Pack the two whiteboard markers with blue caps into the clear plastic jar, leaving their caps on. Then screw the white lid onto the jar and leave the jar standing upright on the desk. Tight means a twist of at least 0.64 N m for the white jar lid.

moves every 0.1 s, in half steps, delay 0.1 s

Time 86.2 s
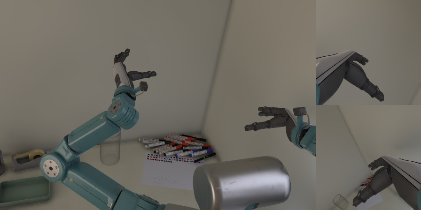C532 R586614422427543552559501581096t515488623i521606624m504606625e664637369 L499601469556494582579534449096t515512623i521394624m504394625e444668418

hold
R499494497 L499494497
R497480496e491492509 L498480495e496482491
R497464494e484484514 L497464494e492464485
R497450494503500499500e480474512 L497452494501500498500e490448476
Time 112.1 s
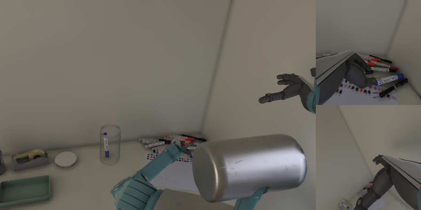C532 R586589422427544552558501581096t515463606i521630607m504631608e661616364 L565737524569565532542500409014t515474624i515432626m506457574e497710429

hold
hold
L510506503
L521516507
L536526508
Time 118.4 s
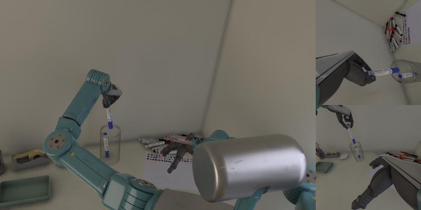C532 R531694453435571475483519597096t515482620i521612621m504612622e623652395 L468673515469590530432500427006t516467624i515438625m507455564e446656422

R540618528528494537500
R564608516503510549500
R569588507489518551500e528640435
R559564500485518542500e517596446
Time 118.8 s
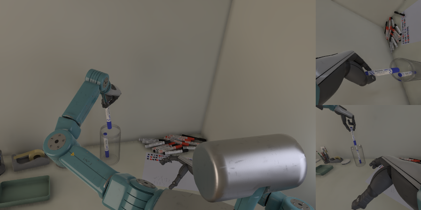C532 R535715459423562484475494597096t515482620i521612621m504612622e628684389 L467673515469590530431500427006t516467624i515438625m507455564e446656422

R539538498487514529500e508556464
R522522498492508516500e504528480
R510510498496502507500
hold
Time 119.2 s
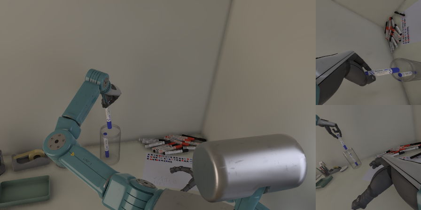C532 R545725460408538489488499599096t515482620i521612621m504612622e630698380 L467673515469590530432500427006t516467624i515438625m507455564e446656422

hold
hold
hold
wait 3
L501512498502500501500
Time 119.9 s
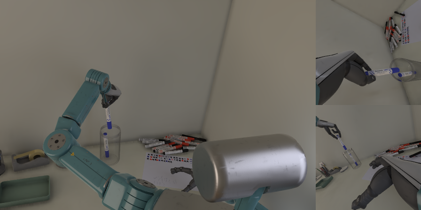C532 R546726459407536489488499599096t515482620i521612621m504612622e630699380 L467673515469590530432500427006t516467624i515438625m507455564e446656422

L502528496
L503550495500500500500
L506568494
L508580493
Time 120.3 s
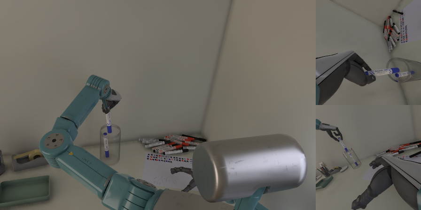C532 R545726459407536489488499599096t515482620i521612621m504612622e630699380 L468678514468590530432500427006t516467624i515438625m507455564e444654419

L508580493
L506574497
L504566497
L501558498
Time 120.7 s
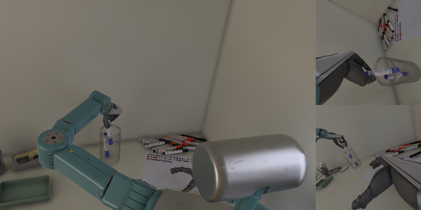C532 R545726459407536489488499599096t515482620i521612621m504612622e630699380 L469696513468590530432500427006t516467624i515438625m507455564e442651416

L501550498
L500538500
L500528500t502493498
L500518500
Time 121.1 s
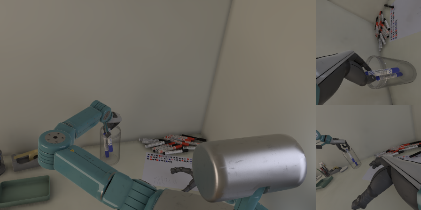C532 R545726459407536489488499599096t515482620i521612621m504612622e630699380 L469706513468590530432500427006t516467624i515438625m507455564e442652416

L500510500
L500504500
hold
hold
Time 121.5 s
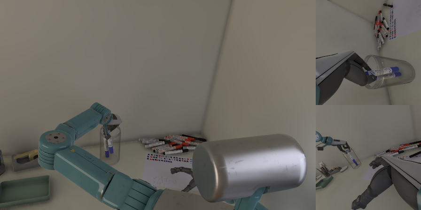C532 R546726459407536489488499599096t515482620i521612621m504612622e630699380 L469708513468590530432500427006t517468624i515438625m507455564e442653416

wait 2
L500498500t500495499i501506499
L500496500t500498500i500502500
L500494500t500501500i500499500
Lt500501500
L500496500t500502500i500498500
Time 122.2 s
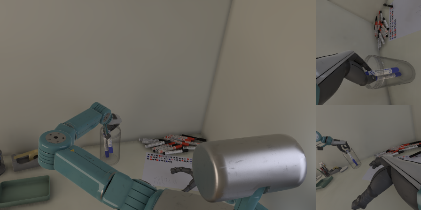C532 R545726459407536489488499599096t515482620i521612621m504612622e630699380 L469708513468590530432500427007t517468625i515437626m507455564e442653416

L500494500t500502500i500498500
L500484500t500505500i500495500m500500502
L500470500t499504500i500497500m500502504
L500444500497498494500m500502505
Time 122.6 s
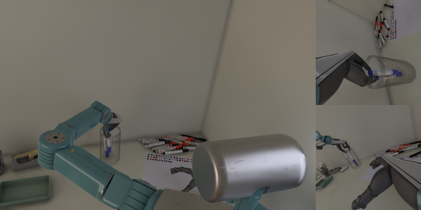C532 R545726459407536489488499599096t515482620i521612621m504612622e630699380 L469706513468590530432500427011t517471625i515434626m507455564e442652416

L500426500491492486500m499501507
L501440498479480471500
L504468497468470458500m500499504
L505490498468470458500t499500500m500500502
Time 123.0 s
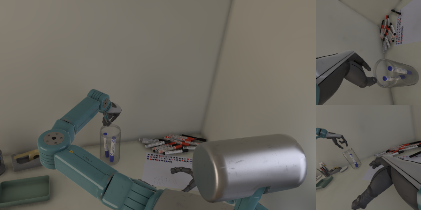C532 R546726459407536489488499599096t515482620i521612621m504612622e630699380 L470693512476595522437502423014t516474625i515432626m506457571e443653417

L504498497475476466500m500499502
L502498496486486479500
L501498498492492489500
hold
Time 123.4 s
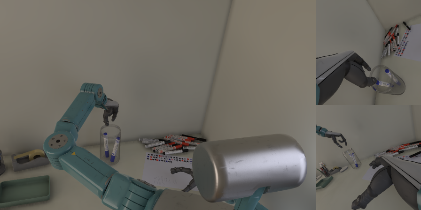C532 R545726459407536489488499599096t515482620i521612621m504612622e630699380 L471692511499600502451501413014t515474625i515432626m506457574e446658421

hold
L500500500
R498500499
hold
Lt500502500i500496500m500500501
Lt500516501i500480499m499497509
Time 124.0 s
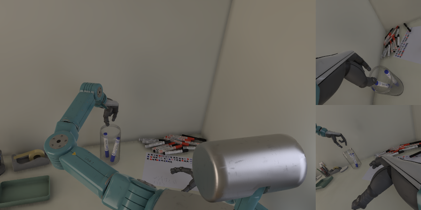C532 R545726459407536489488499599096t515482620i521612621m504612622e630699380 L472692511501600500453500412015t515474625i515432626m506456574e446658422

Lt499537498i500458493m498473535
Lt499551488i502452487m497436539
Lt498546483i504461485m499421523
Lt498530483i504477487m500440502
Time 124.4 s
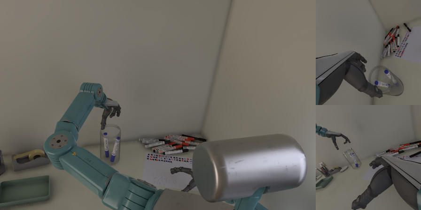C532 R545726459407536489488499599096t515482620i521612621m504612622e630699380 L472692511501600500453500412096t514515621i516388618m504418615e446658422

Lt501513490i504487492m501471494
Lt502505495m500488495
Lt502502497
L500506500t501493506i501506505m500504504
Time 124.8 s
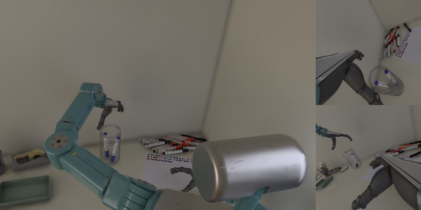C532 R545726459407536489488499599096t515482620i521612621m504612622e630699380 L472692511501600500453500412096t515535607i521371608m504372610e446658422

L500514500t500488510i500512510m500511510
L500528500t500489509i500513510m500512509
L501544498t500491506i500514509m500512509
L503550499t500494503i500508505m500508505
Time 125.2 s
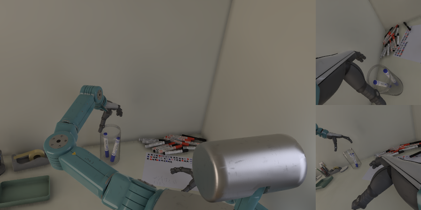C532 R545726459407536489488499599096t515482620i521612621m504612622e630699380 L471695511501600500453500412096t515526615i521380616m504380617e446658421

L501544498i500506503
L500532500t500497502i500504503m500505503
L500522500t500496503i500503502m500503502
L500514500t500499501i500502501m500502501
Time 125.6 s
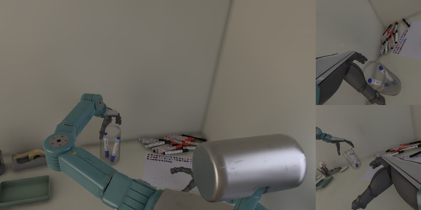C532 R545726459407536489488499599096t515482620i521612621m504612622e630699380 L472705511500600500453500412096t515520619i521389622m504389623e445658420

L500508500t500496501i500507502m500504501
Lt500497501i500496498m500501500
Li500495498
hold
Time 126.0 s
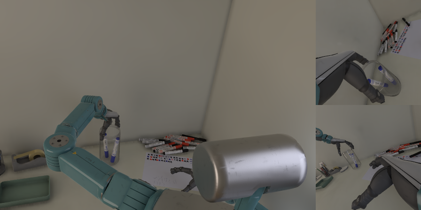C532 R545726459407536489488499599096t515482620i521612621m504612622e630699380 L472706511501600500453500412096t515516621i521396625m504392624e445658420

Li501494497m500499500
hold
Lt500497501i500504501m500502501
Lt500495502i500506502m500505501
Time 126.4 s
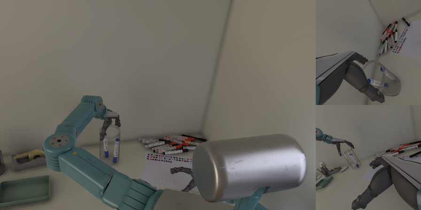C532 R545726459407536489488499599096t515482620i521612621m504612622e630699380 L472706511501600500453500412096t515515622i521393623m504391624e445658420

Li500506501m500505501
Li500499500m500504501
Lt500502500i500496499m500506501
Lm500506500
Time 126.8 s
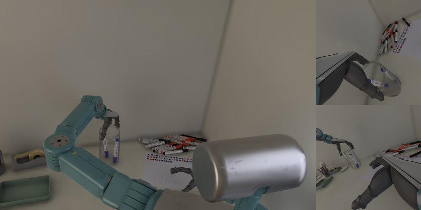C532 R545726459407536489488499599096t515482620i521612621m504612622e630699380 L472706511501600500453500412096t515512623i521401626m504396625e445658420

hold
Lm500505500
Lm500505500
Lm500505500
Lm500505500
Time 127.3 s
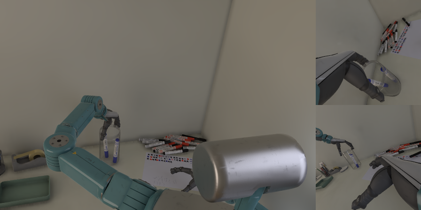C532 R545726459407536489488499599096t515482620i521612621m504612622e630699380 L472706511501600500453500412096t515513623i521397625m504403625e445658420

Lm500505500
Lm500505500
Lt500494502i500503501m500501500
Lt500487504i500507502m500502500
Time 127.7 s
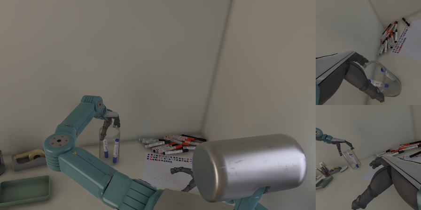C532 R545726459407536489488499599096t515482620i521612621m504612622e630699380 L472706511501600500453500412096t515514622i521396625m504408625e445658420

Lt500481504i500510503m500504500
Lt500485503m500506500
L503494499t500485503i500509501m500511499
L509486491
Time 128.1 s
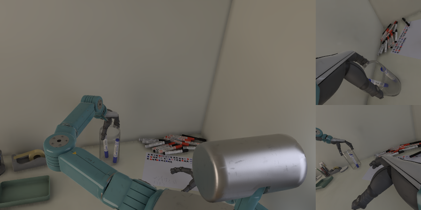C532 R545726459407536489488499599096t515482620i521612621m504612622e630699380 L472706511501600500453500412088t516508624i521401626m504407625e445658420

L528474472500508500500
R500498500 L551470450500518500500i499505501m500507500
L574478428500528500500e480454465
L590490412500536500500e481460463
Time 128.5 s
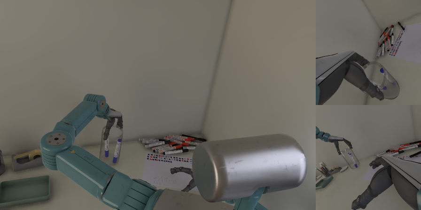C532 R545726459407536489488499599096t515482620i521612621m504612622e630699380 L477702505500600500448500415088t515510624i521405627m504410625e443653417

L596498404500540500500
L597498402498542499500
L597500402498544499500
L598498405499546497500
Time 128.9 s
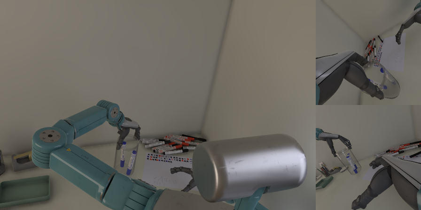C532 R545726459407536489488499599096t515482620i521612621m504612622e630699380 L497701486500600500427500432088t516509624i521404627m503409626e440646411

L598498405499546497500
L596500408498546499500t499484503m501508499
L579510424500538500500
L559522445501528498500
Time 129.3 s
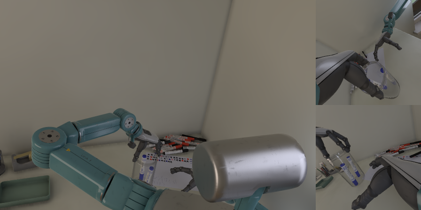C532 R545726459407536489488499599096t515482620i521612621m504612622e630699380 L517701466500600500409500459087t515509624i521404627m503409626e440647412

L532524469499514497500
L513520489498506499500
L503512499
L499506502
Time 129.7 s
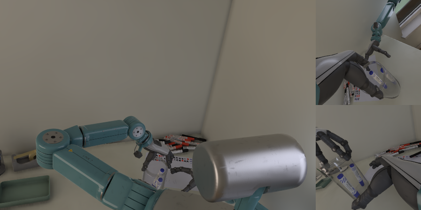C532 R545726459407536489488499599096t515482620i521612621m504612622e630699380 L525705459501600500404501471087t515509624i521404627m504409626e441651415

hold
hold
L500504500
hold
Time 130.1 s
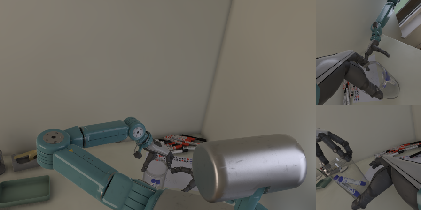C532 R545726459407536489488499599096t515482620i521612621m504612622e630699380 L525705459501600500404501471087t515509624i521404627m504409626e442651415

hold
L500500500
hold
hold
hold
L500500500
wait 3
Lt500490502i499503500m501506499
Lt500497501i500501500m500502500
Lt500501500i500499500m500499500
Li500498500m500498500
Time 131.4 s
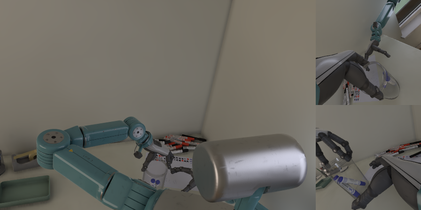C532 R545726459407536489488499599096t515482620i521612621m504612622e630699380 L525705459501600500404501471090t514511623i521404627m504409626e442651415

Lt500499500i500497499m500497500
Lt501500500i500497499m500497500
Lt500505498i500492497m500492500
Lt500511494i500485493m500482496
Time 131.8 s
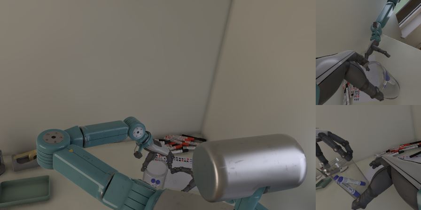C532 R545726459407536489488499599096t515482620i521612621m504612622e630699380 L525705459501600500404501471093t515512623i521401626m504405626e442651415

Lt500508496
Lt501503498i500492496
Li500498500
hold
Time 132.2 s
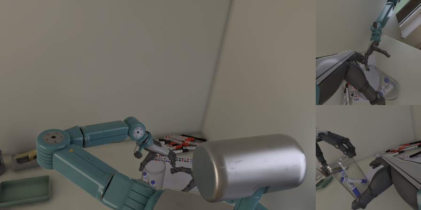C532 R545726459407536489488499599096t515482620i521612621m504612622e630699380 L525705459501600500404501471096t515520619i521388620m503388622e442651415

L500498500
L500488500i500501500
L497472501500498500500m501500500
L488448505500492500500
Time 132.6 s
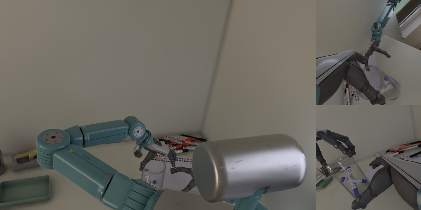C532 R545726459407536489488499599096t515482620i521612621m504612622e630699380 L525704459501600500404501471096t516519619i521389621m504388622e442651415

L471436512500480500500
L435456529500454500500
L402484543500432500500
L386498548500420500500
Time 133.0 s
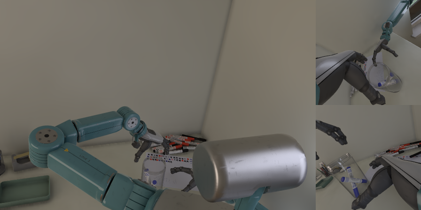C532 R545726459407536489488499599096t515482620i521612621m504612622e630699380 L515694463501600500413501450096t516519619i521389621m504388622e439643409

L383502549500418500500
L385502550499418502500e503452456
L385504550499420502500
L385514550500420500500
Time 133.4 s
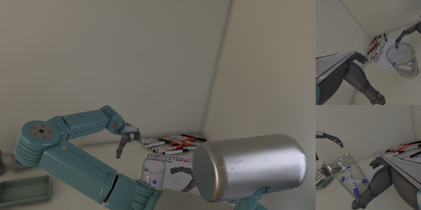C532 R545726459407536489488499599096t515482620i521612621m504612622e630699380 L491694473501600500456500410096t516519619i521389621m504388622e438630396

L385524550500418500500
L385538550499418502500
L387552551499418502500
L387564551501420503500
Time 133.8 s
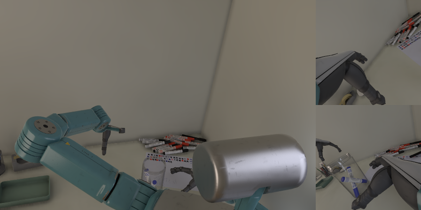C532 R545726459407536489488499599096t515482620i521612621m504612622e630699380 L470698482501600500505500400096t516519619i521389621m504388622e440626396

L390570550501422503500
L390574550499422502500
L392574549499422502500
L395572548501424503500
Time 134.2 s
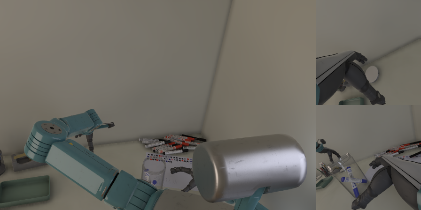C532 R545726459407536489488499599096t515482620i521612621m504612622e630699380 L444714494501600500564499423096t516519619i521389621m504388622e440637407

L402568543501428503500
L421558533500442500500
L445544523500458500500
L467528514499474502500
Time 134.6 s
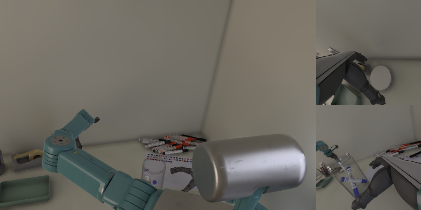C532 R545726460407536489488499599096t515482620i521612621m504612622e630699380 L425726502501600500592499460096t516519619i521389621m504388622e444659419

L486518509499486502500
hold
hold
L501500498500500500500
